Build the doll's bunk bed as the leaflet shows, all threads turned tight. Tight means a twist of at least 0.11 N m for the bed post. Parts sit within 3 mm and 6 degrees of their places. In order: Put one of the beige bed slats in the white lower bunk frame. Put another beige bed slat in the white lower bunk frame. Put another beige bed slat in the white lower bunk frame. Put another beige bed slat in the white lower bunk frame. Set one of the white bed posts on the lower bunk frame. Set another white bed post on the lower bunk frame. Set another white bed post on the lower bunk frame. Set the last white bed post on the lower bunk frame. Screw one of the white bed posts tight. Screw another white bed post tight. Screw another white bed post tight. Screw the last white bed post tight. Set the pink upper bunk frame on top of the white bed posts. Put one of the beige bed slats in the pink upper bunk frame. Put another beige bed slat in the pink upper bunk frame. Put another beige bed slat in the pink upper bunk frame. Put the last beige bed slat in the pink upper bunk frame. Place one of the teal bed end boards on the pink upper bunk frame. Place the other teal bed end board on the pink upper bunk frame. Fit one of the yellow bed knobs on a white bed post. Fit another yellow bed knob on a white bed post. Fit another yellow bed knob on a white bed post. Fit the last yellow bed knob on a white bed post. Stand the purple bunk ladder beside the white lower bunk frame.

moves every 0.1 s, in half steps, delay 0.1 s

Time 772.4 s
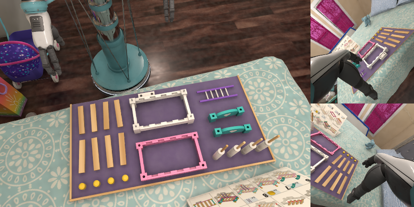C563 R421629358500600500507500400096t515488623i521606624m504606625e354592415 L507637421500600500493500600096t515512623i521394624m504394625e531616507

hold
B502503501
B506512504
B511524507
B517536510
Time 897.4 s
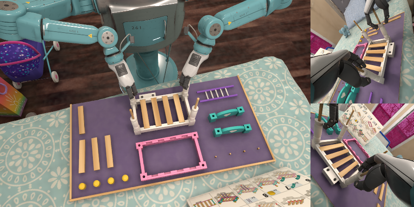C563 R470679356499600500556501417032t515524624i524570625m507571625e384608377 L528679366500600501531499595034t515477625i524429626m506429626e602622415

R498500498502418500500e467506520 L500498498498416500500
R500500498502426500500 L500500498500426500500t500498500i500501500m500502500
R501498496500448498500t500505500i500495500m500494500 L500500500500446500500t500493500i500507500m500508500
R500498498500476498500t500511500i500489500m500489500 L498500500502474498500t500488500i500512500m500513500
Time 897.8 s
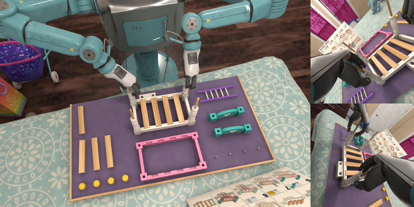C563 R470679356499600500593501462032t515524624i524570625m507571625e379611380 L527679366499600499472500596032t515477625i524429626m506430626e591620404

Ri500489500m500488500 Lt500488500i500513500m500512499
Ri500495500m500496500 Lt500496499i500501499m500502498
Rt501505498i499499499m499497498 L500502502500500500500t501487495i499504497m499505496
Rt502517493i498494497m499492495 Lt503476490i498508496m499510494
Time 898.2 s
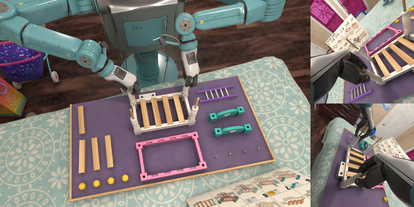C563 R470679356500600500595500468018t515530625i525562626m507564626e379611380 L527679366500600500466500594018t515470625i524437626m507436626e590620403

R500502500500498500500t503527488i497488495m499487493 L500500500t503474489i498512496m499513494
Rt502521491i498490496m500488494 Lt503475489i497512496
Rt501518494i498490497m500489496 Lt502483494i498509497m500510496
Lt502484494m500509496
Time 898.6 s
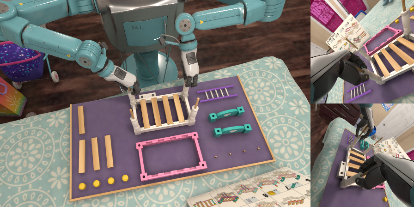C563 R469679356500600500595500468015t516533623i524562625m506564625e379612379 L527679366500600500466500594015t515467623i524437625m506437625e590620403

hold
R500500500500508500500 L500498500500508500500
R500500500500520500500 L500498500500520500500
R500500500500528500500 L500498500500528500500
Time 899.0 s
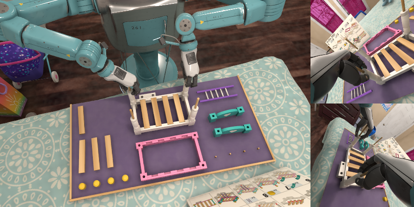C563 R470679356500600500593500464016t515532623i523562625m507563625e379611380 L527679366500600500470500595016t516468624i524437625m506437625e592620404

R500500500500530500500 L500498500500530500500
R500500500498530500500 L500498500500530500500
R500500500498530500500 L500500500500528500500
R500500500500530500500 L500500500500528500500t500483494m500508497e523502524
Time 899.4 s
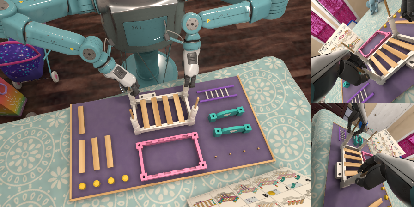C563 R470679356500600500583500445016t515532623i523562625m507563625e380609380 L527679366500600500491500600016t516468624i524437625m506437625e597622409

R500500500502530500500 L500498500500530500500
R500500500500530500500 L500498500500530500500
R500500502500528500500 L502500500500530502500
R500500502500528500500 L502500500500530502500t499482493
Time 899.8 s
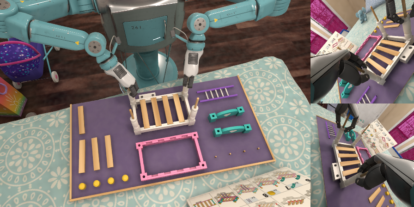C563 R470679356500600500569500428016t515532623i523562625m507564625e383608378 L527679366500600500513500599016t517468624i524437625m506437625e601623414

R500500500500530500500 L500498500500530500500t499479492i498511496m500510496
R500500500500526500500 L500498500500524500500t499476490i498513495m500511495
R500500500500516500500 L500500500500516500500t499475489
R500500500500500500500 L500500500500500500500
